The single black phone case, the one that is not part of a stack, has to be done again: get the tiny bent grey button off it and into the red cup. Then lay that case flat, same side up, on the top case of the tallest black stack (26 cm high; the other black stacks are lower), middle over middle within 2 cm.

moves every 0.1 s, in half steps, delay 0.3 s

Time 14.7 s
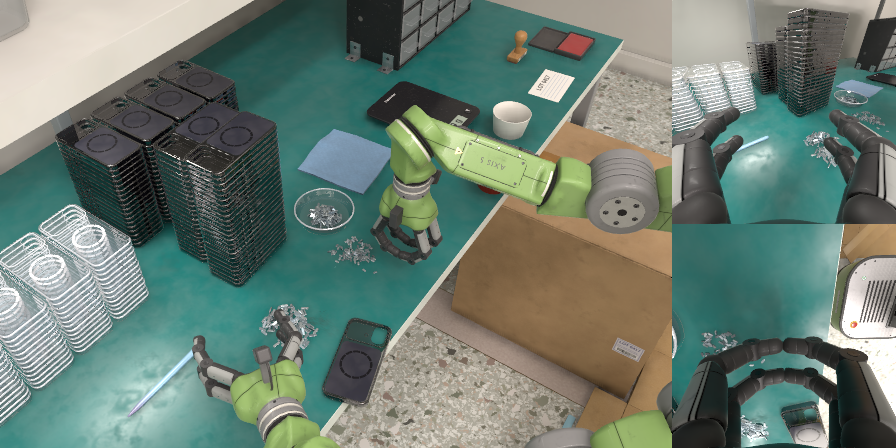C545 R533709448499600500581500442000t518492631i518506631m482506631r482494631e607657427 L470688384462522590592504538100t518558647i518442646m482442646r482558646e570685331

R564492585 L566510516496530499500
R567494583 L566514516496532499500
R572494578 L565518517494532497500
R574494576 L563520519494530497500
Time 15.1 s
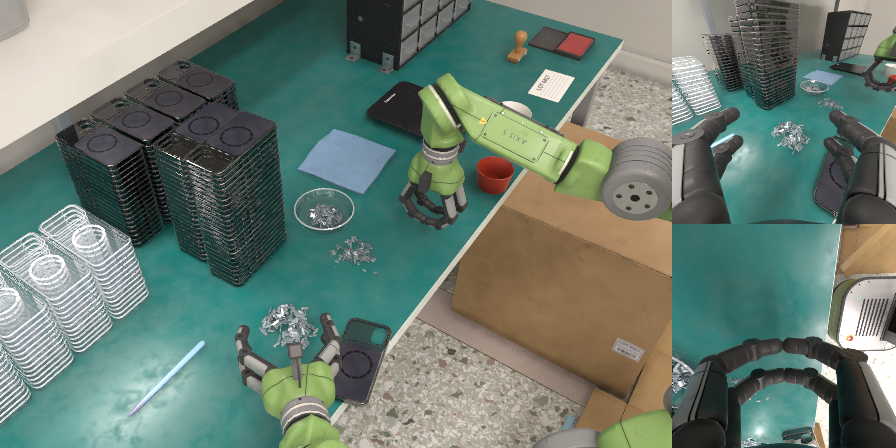C545 R546707467500600500582500442000t518492631i518506631m482506631r482494631e615657434 L485690387482526595598504517100t518558647i518442646m482442646r482558646e572685331

R574496573 L555522519494530497500
R573500566 L547524519494530497500
R567502557 L535526519494530497500
R558502547 L527526516496528499500
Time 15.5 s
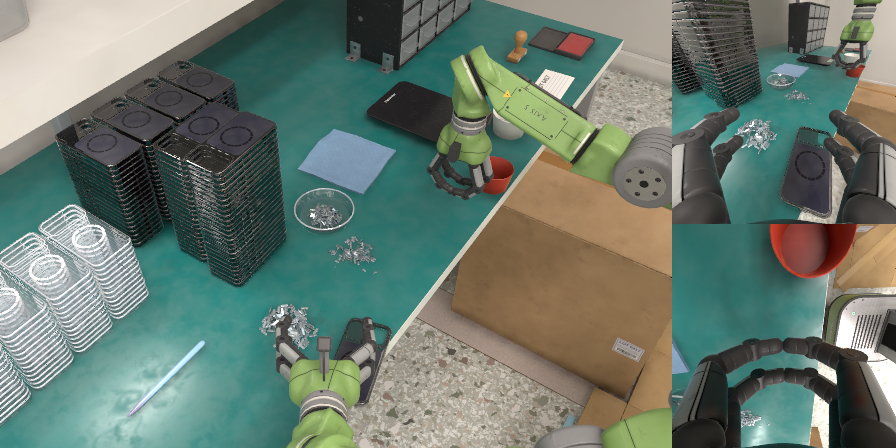C545 R561706485500600500581500442000t518492631i518506631m482506631r482494631e623656439 L499694391504530595600503495100t518558647i518442646m482442646r482558646e574685332

R544508536 L518522513496522499500
R531512523 L513518510497514497500
R517510511 L510512507499506499500
R508508503 L508506503
